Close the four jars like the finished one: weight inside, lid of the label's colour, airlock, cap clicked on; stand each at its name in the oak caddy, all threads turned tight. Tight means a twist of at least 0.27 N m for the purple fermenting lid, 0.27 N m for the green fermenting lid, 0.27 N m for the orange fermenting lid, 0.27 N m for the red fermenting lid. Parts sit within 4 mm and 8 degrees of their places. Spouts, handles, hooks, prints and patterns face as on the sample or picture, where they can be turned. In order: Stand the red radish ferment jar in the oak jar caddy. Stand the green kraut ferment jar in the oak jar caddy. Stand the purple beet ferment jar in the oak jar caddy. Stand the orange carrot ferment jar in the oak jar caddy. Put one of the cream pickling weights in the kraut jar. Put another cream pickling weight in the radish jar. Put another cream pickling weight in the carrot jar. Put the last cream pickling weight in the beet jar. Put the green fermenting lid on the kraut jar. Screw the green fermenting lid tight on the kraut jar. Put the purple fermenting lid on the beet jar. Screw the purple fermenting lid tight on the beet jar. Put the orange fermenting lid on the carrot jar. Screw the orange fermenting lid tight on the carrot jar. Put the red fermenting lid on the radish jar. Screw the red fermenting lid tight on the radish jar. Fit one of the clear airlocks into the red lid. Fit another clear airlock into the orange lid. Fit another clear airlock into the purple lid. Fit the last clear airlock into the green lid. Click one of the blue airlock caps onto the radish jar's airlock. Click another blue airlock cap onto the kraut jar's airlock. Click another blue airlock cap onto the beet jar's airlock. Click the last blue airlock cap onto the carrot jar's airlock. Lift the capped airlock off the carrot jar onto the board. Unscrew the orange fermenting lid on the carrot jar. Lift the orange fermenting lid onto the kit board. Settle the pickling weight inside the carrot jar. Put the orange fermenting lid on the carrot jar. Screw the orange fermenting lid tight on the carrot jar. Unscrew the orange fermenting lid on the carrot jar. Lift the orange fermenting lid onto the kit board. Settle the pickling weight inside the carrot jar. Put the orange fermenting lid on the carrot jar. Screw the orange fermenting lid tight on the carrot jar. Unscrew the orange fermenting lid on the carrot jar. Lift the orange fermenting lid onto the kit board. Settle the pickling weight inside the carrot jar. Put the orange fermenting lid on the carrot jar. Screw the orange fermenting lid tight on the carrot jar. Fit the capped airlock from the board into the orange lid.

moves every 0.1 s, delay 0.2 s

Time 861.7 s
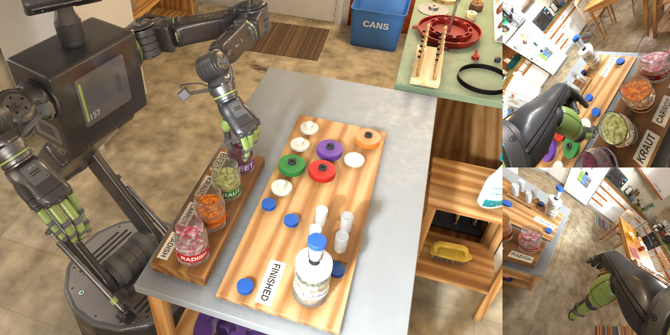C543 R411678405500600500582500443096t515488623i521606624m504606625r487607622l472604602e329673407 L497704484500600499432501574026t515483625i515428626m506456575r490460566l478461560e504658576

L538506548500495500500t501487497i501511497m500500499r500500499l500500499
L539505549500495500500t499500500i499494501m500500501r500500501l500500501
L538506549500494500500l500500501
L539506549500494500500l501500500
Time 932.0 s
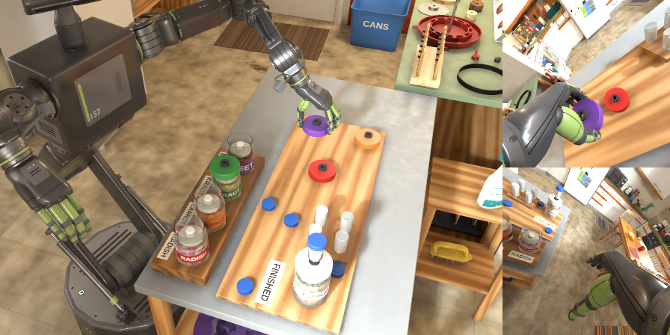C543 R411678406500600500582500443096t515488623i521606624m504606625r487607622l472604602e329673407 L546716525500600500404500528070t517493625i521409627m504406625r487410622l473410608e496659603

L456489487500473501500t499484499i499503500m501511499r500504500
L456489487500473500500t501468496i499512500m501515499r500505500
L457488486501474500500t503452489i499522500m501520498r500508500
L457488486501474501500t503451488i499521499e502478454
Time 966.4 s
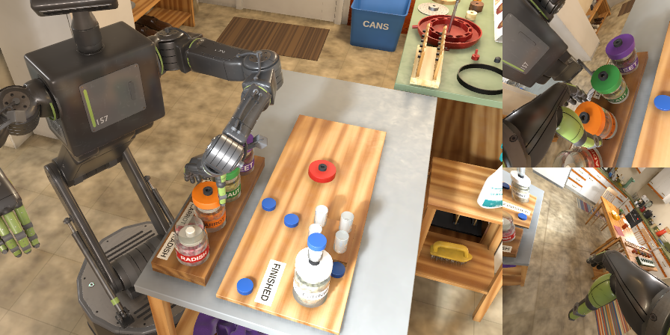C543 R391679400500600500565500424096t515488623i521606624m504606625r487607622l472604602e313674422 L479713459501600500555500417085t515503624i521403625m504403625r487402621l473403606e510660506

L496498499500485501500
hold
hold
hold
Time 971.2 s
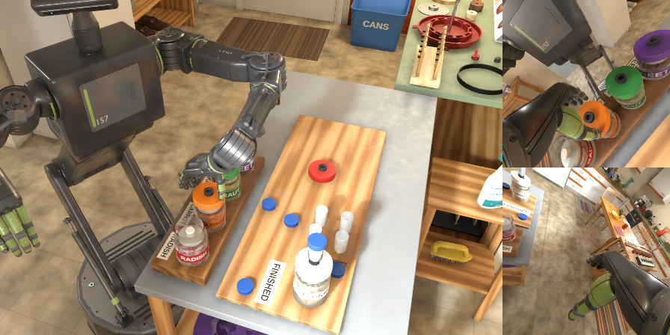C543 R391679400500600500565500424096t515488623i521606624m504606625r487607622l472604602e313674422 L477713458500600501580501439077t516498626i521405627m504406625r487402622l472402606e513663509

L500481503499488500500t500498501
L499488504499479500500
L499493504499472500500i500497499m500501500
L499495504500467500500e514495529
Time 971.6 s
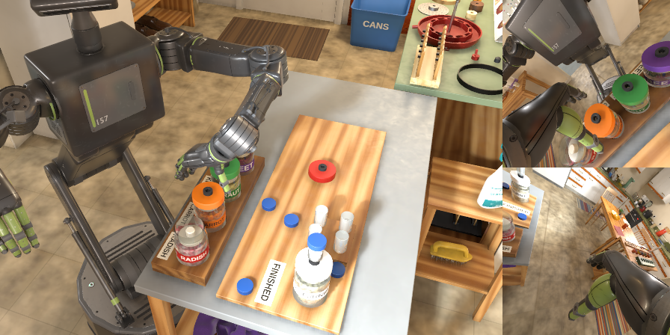C543 R391678400500600500565500424096t515488623i521606624m504606625r487607622l472604602e313673422 L477704458499600501585501448096t515511623i521401626m504397625r487398622l472399604e514659512

L499495504500463500500e514492534
L498495504500462500500e512491534
L498495504499463500500e510492534
L499496504499467500500e507491530
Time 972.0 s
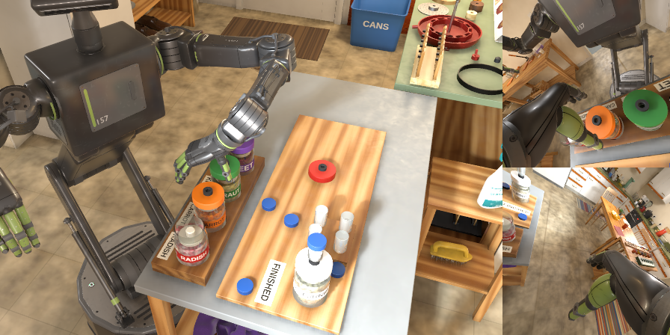C543 R391678400500600500565500424096t515488623i521606624m504606625r487607622l472604602e313673422 L476702459500600500600500493093t514508624i521402626m504398625r487398622l472399604e520657524

L499497504500472500500
L499502503500480500500
L500508502500488500500
L500510501500494500500
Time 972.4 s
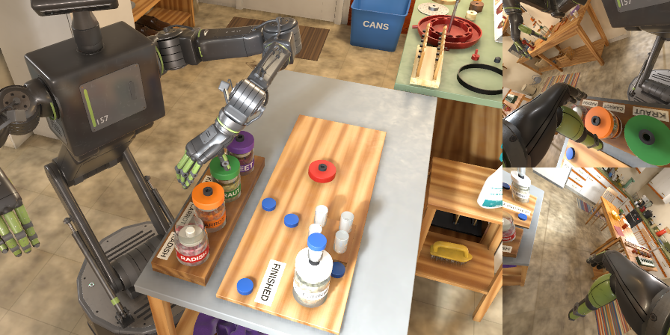C543 R391678400500600500565500424096t515488623i521606624m504606625r487607622l472604602e313674422 L475701460500600500591500541094t514508624i521402626m504398625r487398622l472399604e523653537

L500508501
hold
hold
L500499502
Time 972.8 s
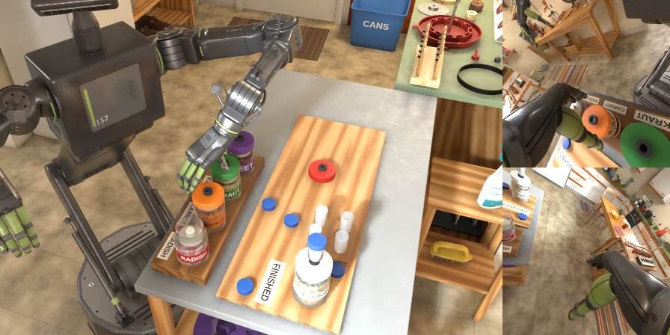C543 R391679400500600500565500424096t515488623i521606624m504606625r487607622l472604602e313674422 L475704460500600500586500551094t514508624i521402626m504398625r487398622l472399604e524653539

hold
hold
L500506501
L500515500
L500520501
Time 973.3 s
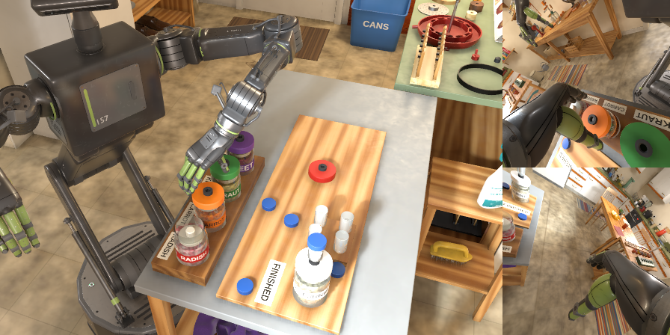C543 R391678400500600500565500424096t515488623i521606624m504606625r487607622l472604602e313674422 L475705460500600500586500551094t514508624i521402626m504398625r487398622l472399604e524654539

L500518501e501506499
L500515501e501504500
L500514501e501505499
L500510502
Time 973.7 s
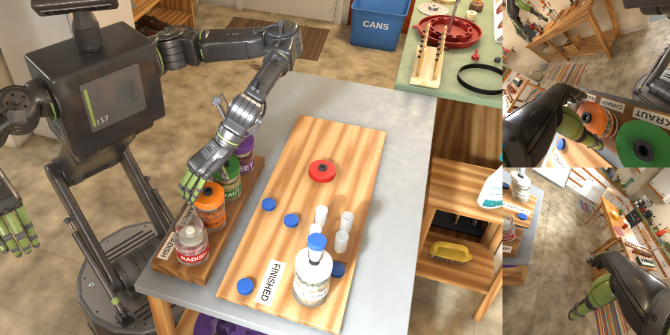C543 R391679400500600500565500424096t515488623i521606624m504606625r487607622l472604602e313674422 L475713459500600500586500551094t514508624i521402626m504398625r487398622l472399604e524657538

hold
L501500501
hold
Lt501499500i500495498m500502500r500501500l500501500
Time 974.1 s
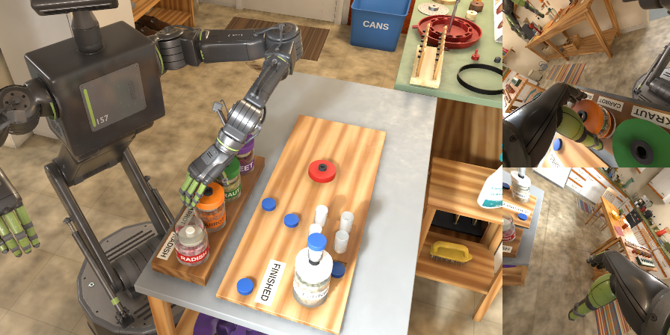C543 R391679400500600500565500424096t515488623i521606624m504606625r487607622l472604602e312673422 L475717460500600500586500551094t514508624i521402626m504398625r487398622l472399604e525658538

Lt501488500i500506499m500513500r500512500l500509504
Lt500488500l500507503
Lt500490500i500507499m500506500r500505500l500505503
Li500501499m500499500r500503500l500504502
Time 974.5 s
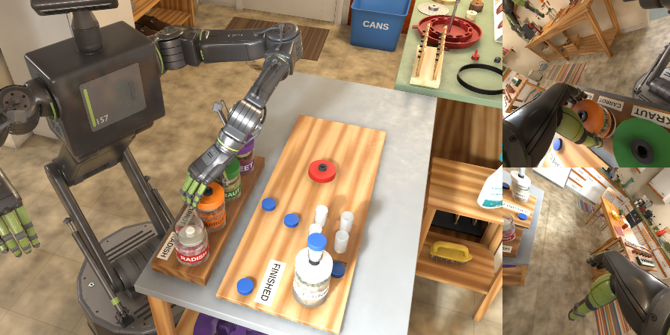C543 R391679400500600500565500424096t515488623i521606624m504606625r487607622l472604602e312673422 L475717459500600500586500551081t515501625i521405627m504406625r487405622l472404606e525659538

Lt500499500m500501500r500504500
Lt500485500i500506500m500505500l501504501
Lt501471498i500513501m500510500r500503500
Lt502462494i500518500m500513499r501505500
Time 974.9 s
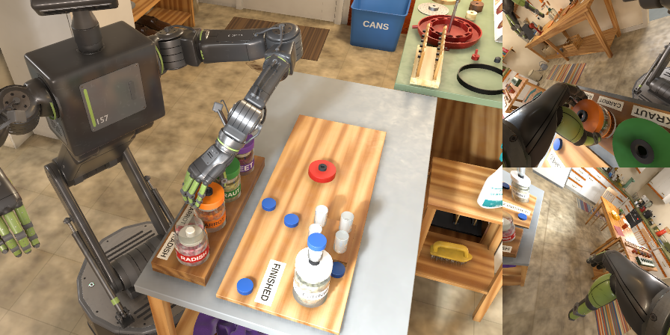C543 R391679400500600500565500424096t515488623i521606624m504606625r487607622l472604602e312673422 L476717459500600500586500551075t515497624i521408625m504406625r487410622l472409609e525659538

L500499501500501500500t501466495i500515500m500511499
L500499501500502500500t501469496m500512499l500501500
L500499501500504500500t500474497i499512500m500511499
L500499502499506500500t499479498i499509500m500508500r500504500
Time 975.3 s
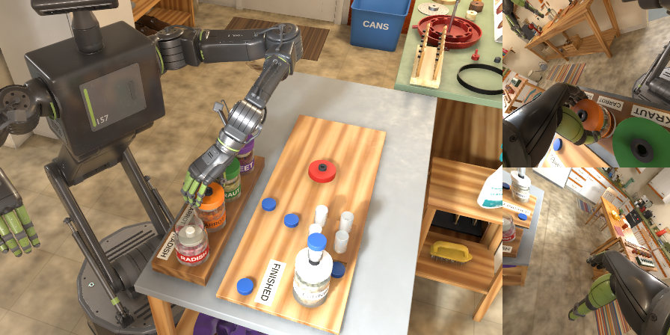C543 R391678400500600500565500424096t515488623i521606624m504606625r487607622l472604602e312673422 L476717459500600500587500550070t516494625i521411626m504407625r487410622l473411609e525659538

L500499502499507500500t497483499i500507500m501507500
L500499502500505500500t496486499i500506500m501506500r501503500
L500499502500503500500t495489500i500505500m501505500r501502500
L500499502500502500500t495490500m501506500
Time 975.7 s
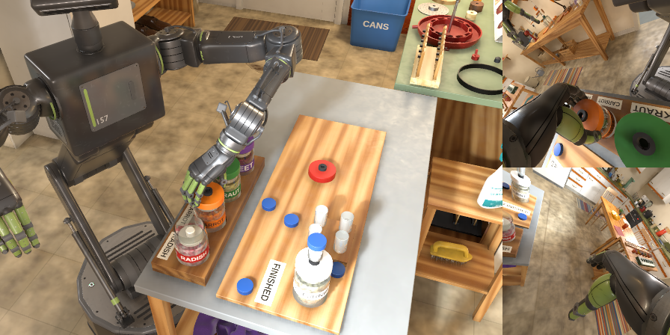C543 R391679400500600500565500424096t515488623i521606624m504606625r487607622l472604602e312673422 L476717459500600500590500543071t518494625i520410626m503407625r487410622l473412609e525660537

Lt495490500i501504501
Lt497484500i500506501m501507500
Lt498480499i500508501m501508500r501503500
Lt499490500i500504500m500504500r500501500
Lt500501500i500499500m499500500r500499500
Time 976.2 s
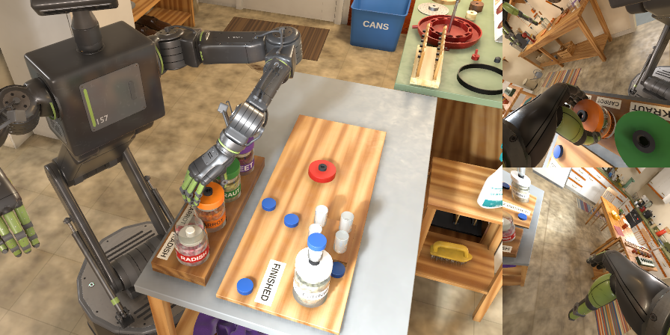C543 R391679400500600500565500424096t515488623i521606624m504606625r487607622l472604602e312673422 L476717460500600500591500542071t516495625i521410626m504407625r487410622l473412609e524660536

Lt500503500i500497500m500498500r500498500l500499500
Lt500505500i500495500m500496500r500496500l500496499
Lt499512500i500490500m500489500r500489500l500487495
Lm500492500
Lt499506500m500497500
Ll499498499
L500498501
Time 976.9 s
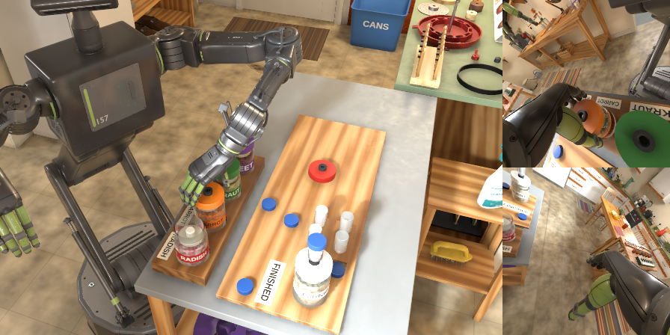C543 R391679400500600500565500424096t515488623i521606624m504606625r487607622l472604602e312673422 L476717460500600500591500541095t515508624i521399626m504397625r487399622l473400604e524660536

L500497501
L500489501
L500478502
L504469504500498500500e499485507
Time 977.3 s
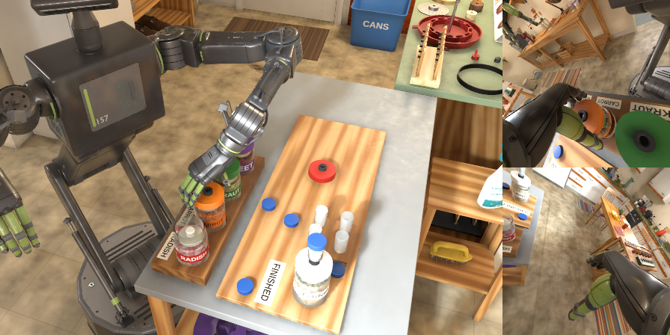C543 R391679400500600500565500424096t515488623i521606624m504606625r487607622l472604602e312673422 L476716459500600500591500541094t515508624i521400626m504398626r487398622l472399604e524660536

L509468507500495500500e499483512
L516476512500492500500
L524491517500489500500
L531503520500485500500
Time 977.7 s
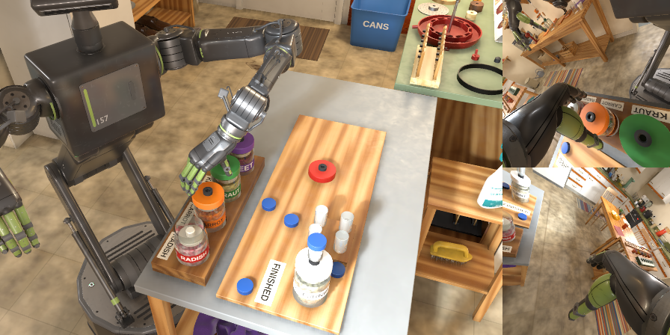C543 R391679400500600500565500424096t515488623i521606624m504606625r487607622l472604602e313673422 L477705460500600500590500544094t515508624i521400626m504398626r487398622l472399604e524655539

L537510523500482500500
L540512525500480500500e501507544
L540513526500480500500e498506543
L540513526500480500500
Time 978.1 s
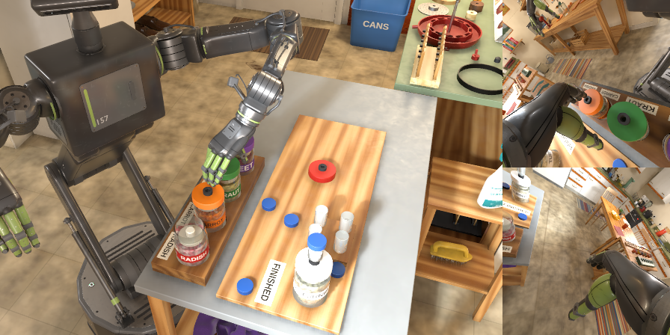C543 R391679400500600500565500424096t515488623i521606624m504606625r487607622l472604602e313674422 L490705468500600500578500562094t515508624i521400626m504398626r487398622l472399604e526656554

L540513526500480500500
L541513526500479500500
L541513526500479500500
L541513526500480499500
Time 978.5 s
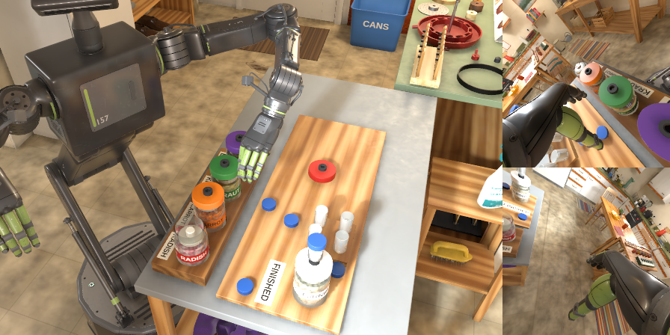C543 R391678400500600500565500424096t515488623i521606624m504606625r487607622l472604602e313674422 L507711479500600500556500583094t515508624i521400626m504398626r487398622l472399604e524660572

L541513526500480499500
L540513525500480500500
L540513525500480500500
L540513524500480499500
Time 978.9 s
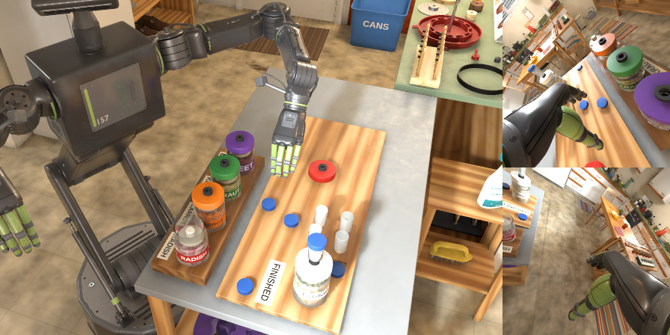C543 R391678400500600500565500424096t515488623i521606624m504606625r487607622l472604602e313674422 L527718492500600500524500597094t515508624i521400626m504398626r487398622l472399604e519667589

L540513524500480499500
L535512522500482500500
L529510518500486500500
L520511512500490500500
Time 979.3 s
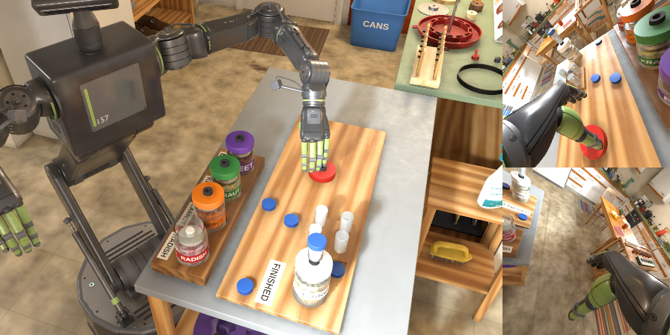C543 R391678400500600500565500424096t515488623i521606624m504606625r487607622l472604602e313674422 L543723501500600500498500600094t515508624i521400626m504398626r487398622l472399604e516669594

L511513507500494499500
L504512503
L501507501
L500503500500500500500
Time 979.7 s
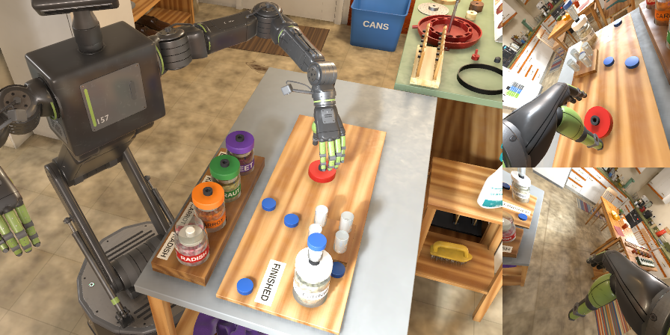C543 R391678400500600500565500424096t515488623i521606624m504606625r487607622l472604602e313674422 L552729507500600500482500598094t515508624i521400626m504398626r487398622l472399604e515670596

hold
hold
hold
hold
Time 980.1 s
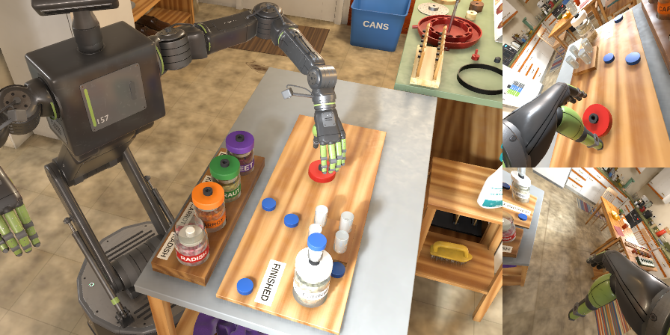C543 R391678400500600500565500424096t515488623i521606624m504606625r487607622l472604602e313674422 L552731507500600500481500598094t515508624i521400626m504398626r487398622l472399604e515671596

hold
L499499499
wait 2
L499501500
L498508499
L498515498
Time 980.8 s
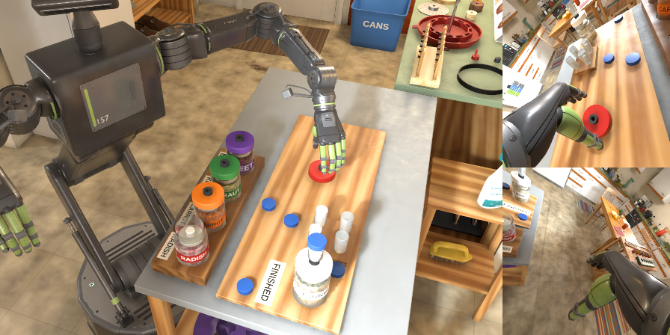C543 R391678400500600500565500424096t515488623i521606624m504606625r487607622l472604602e313674422 L552731507500600500481500598094t515508624i521400626m504398626r487398622l472399604e515671596

L499518498e503499495
Re499499499 L500519500e503499495
L500517500e502499496
L499514500
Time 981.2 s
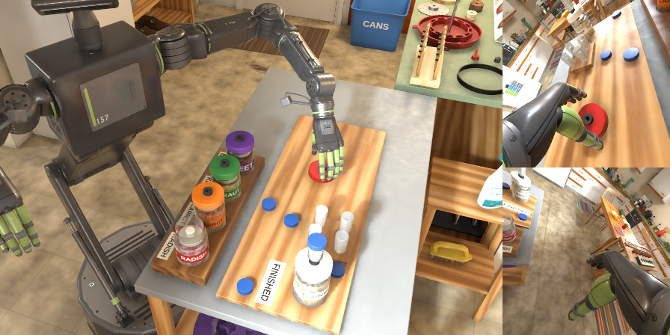C543 R391678400500600500565500424096t515488623i521606624m504606625r487607622l472604602e312673422 L552737506500600500482500598094t515508624i521400626m504398626r487398622l472399604e516671595

L499507500
hold
hold
hold
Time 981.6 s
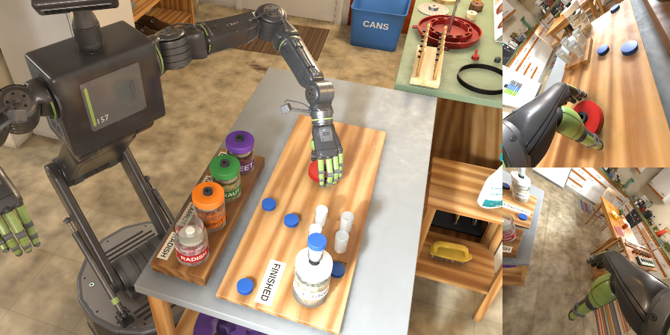C543 R391678400500600500565500424096t515488623i521606624m504606625r487607622l472604602e312673422 L552743506500600500482500598094t515508624i521400626m504398626r487398622l472399604e517671593

Lt500488500i500508499m500511500r501512500l501506503
hold
Lt500490500i500508499m500510500l501507503
Lt500497500r500503500
Lt500492501i500503501m500502500r500503500l500506502
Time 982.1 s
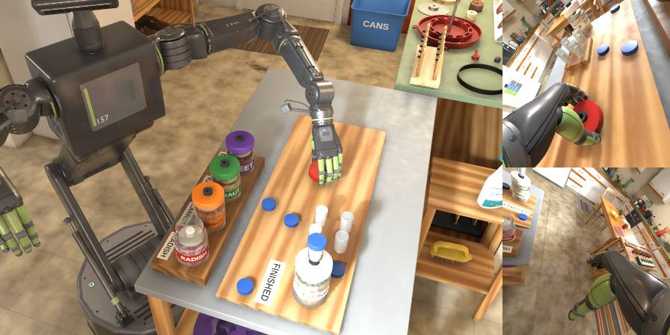C543 R391678400500600500565500424096t515488623i521606624m504606625r487607622l472604602e312673422 L552743506500600500481500598075t515498625i521408625m504407626r488409622l473404607e517671593

Lt501472498i500512500m501507499
Lt502456492i500521499m501512498r500506500
Lt502452489i499524498m501515498r500507500
L499492500t501456490m500517498l500502500
L499478500t500463494i499520499m500515499
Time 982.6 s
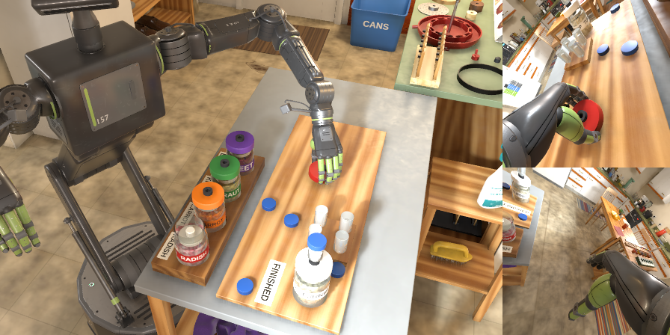C543 R391678400500600500565500424096t515488623i521606624m504606625r487607622l472604602e312673422 L552743506500600500481500598070t516494625i521411626m504407625r488410622l473411609e517671593

L494465496500497500500t499471496i500516499m501511499r501506500
L487457489500494500500t498478498i500512500m501509500r501503500
L479460481500490500500t498483499i500509500m501508500r501504500
L471470474500487500500t498486499i499507500m500506500r500503500
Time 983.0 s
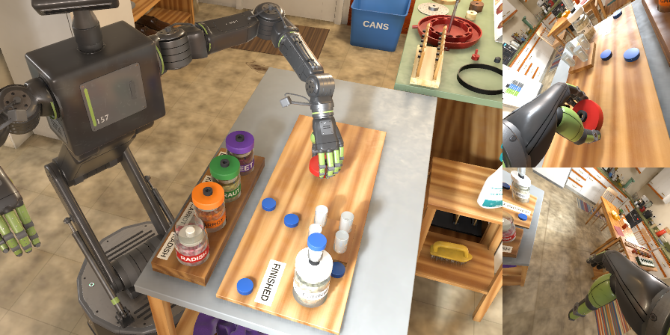C543 R391678400500600500565500424096t515488623i521606624m504606625r487607622l472604602e312673422 L550732505500600500478500598070t516494625i521411626m504408625r487410622l473413609e515670596

L465479469500484500500i499506500m500507499
L462484466500482500500t499481499i499508500m500508499e512487476
L460486465500481500500r501503500e515482466
L460486464500481500500t499482499m501507500
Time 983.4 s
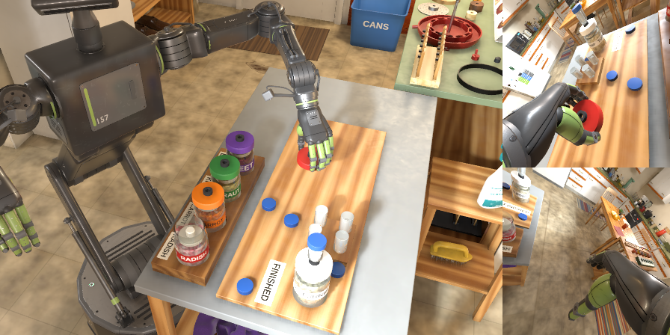C543 R391678400500600500565500424096t515488623i521606624m504606625r487607622l472604602e312673422 L540721495500600500462500593071t515496624i521412626m504408625r487410622l473413609e517668592

L460487464500481501500t499483500i500507500
L460487465499481501500t499484500
L460486465499481500500i500506500
L460486465500481500500t500482499i500507500e499476429
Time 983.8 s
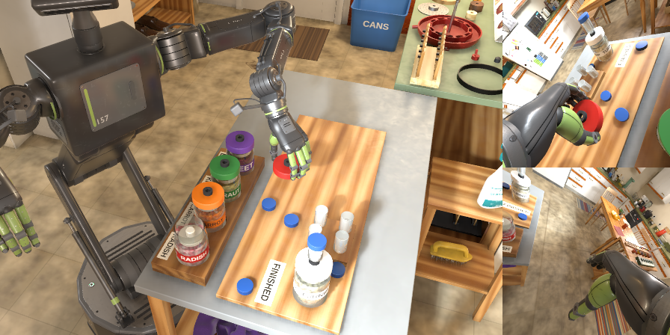C543 R391678400500600500565500424096t515488623i521606624m504606625r487607622l472604602e313674422 L523715480501600500439500579071t515496624i521412626m504408625r488410622l473413609e524660574

L460486465500481501500t500480499i499508500e491475427
L460486465499481501500e484479429
L460486465499481500500e478483431
L460487466500481500500t500482499i500507500e471486433
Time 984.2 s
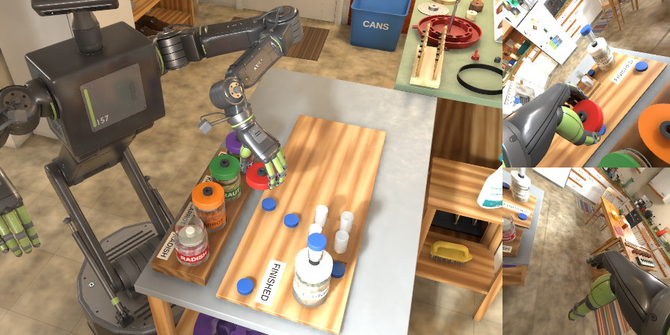C543 R391679400500600500565500424096t515488623i521606624m504606625r487607622l472604602e313674422 L506710464500600500419500559071t515496624i521412626m504408625r488410622l473413609e524650544

L460486466500481500500e466489437
L461486466500482500500e462492443
L461487466499482500500t501483500m500507500e458494448
L463488468499483500500t501484500i499506500e453490455
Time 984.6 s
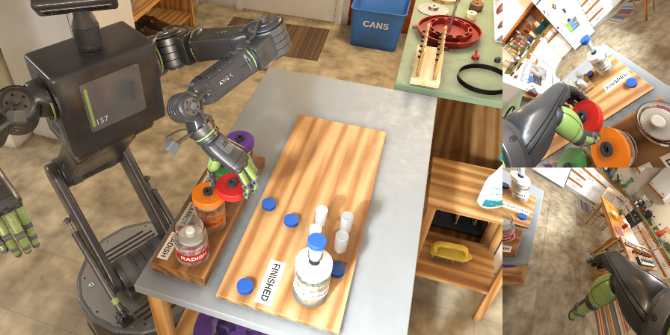C543 R391679400500600500565500424096t515488623i521606624m504606625r487607622l472604602e313673422 L489704448501600500406500533071t515496624i521412626m504408625r488410622l473413609e512644516

L467492472500485500500t500485500m500506500e454490464
L473500477500487500500e464506469
L481509484499491500500t500484499e478519476
L490516492499495501500
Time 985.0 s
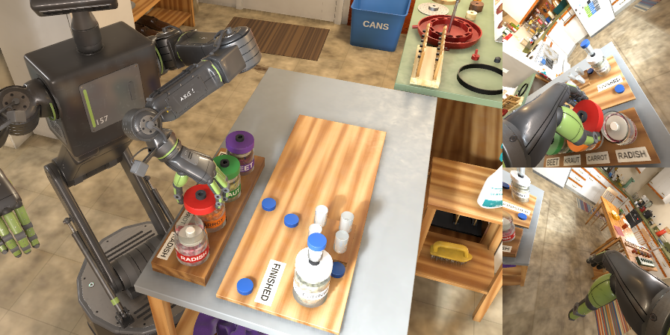C543 R391679400500600500565500424096t515488623i521606624m504606625r487607622l472604602e313674422 L473700434501600500400500508071t515496625i521412626m504408625r488410622l473413609e493640496

L497516498
L500510501
L499504502t499487500i500505500e500508497
L499500501t499489500i500504500m500505499r500502500
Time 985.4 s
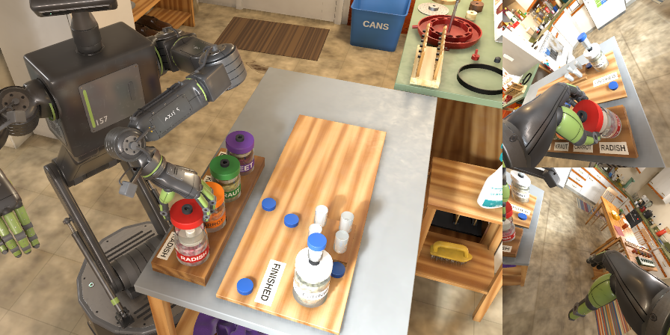C543 R391679400500600500565500424096t515488623i521606624m504606625r487607622l472604602e314674421 L468705429500600500400500499071t516496624i521411625m504408625r488410622l473413609e487647489

Lt499491500i500503500
Lm500504500
Lt499492500
Li499502500
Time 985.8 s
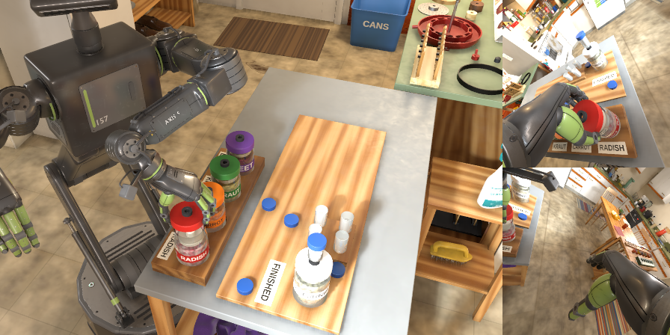C543 R391679400500600500565500424096t515488623i521606624m504606625r487607622l472604602e313674422 L467707429500600500400500499072t515496624i521411625m504408625r488410622l473413609e488649489

hold
L501499503
hold
L501499503
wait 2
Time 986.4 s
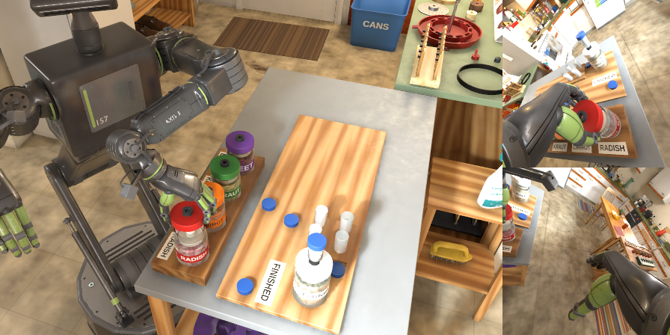C543 R391679400500600500565500424096t515488623i521606624m504606625r487607622l472604602e313674422 L468707429500600500400500499072t515496624i521411625m504408625r488410622l473413609e488649489

L501506499
L501514498
L500516499501500499500
L500513500e499515495
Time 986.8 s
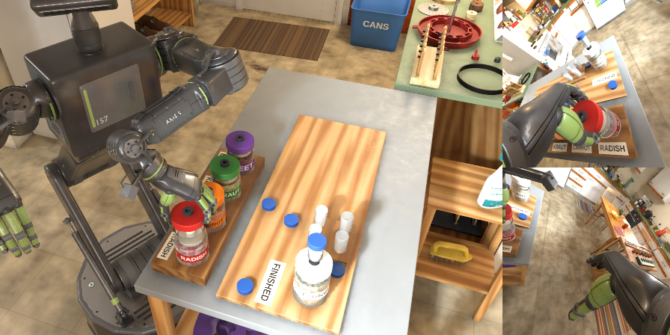C543 R391679400500600500565500424096t515488623i521606624m504606625r487607622l472604602e313674422 L468708429500600500400500499072t515496624i521411625m504408625r488410622l473413609e488650489

L500511501e502516497
L501509502e502513498
L501505502
hold
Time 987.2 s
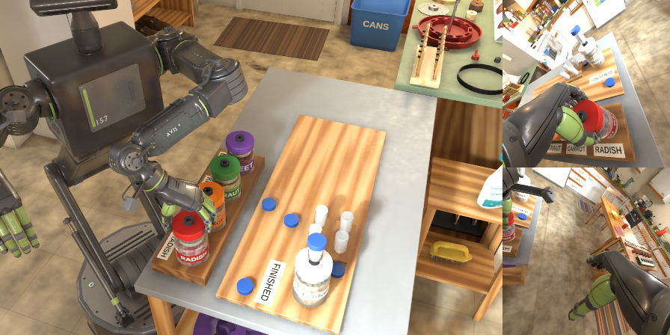C543 R391679400500600500565500424096t515488623i521606624m504606625r487607622l472604602e313674422 L468714428501600501400501499072t515497624i521411625m504408625r488410622l473413609e488655487

hold
L499500502500510500500t498492501
L498500502500522500500r501501500
L498500503500534501500
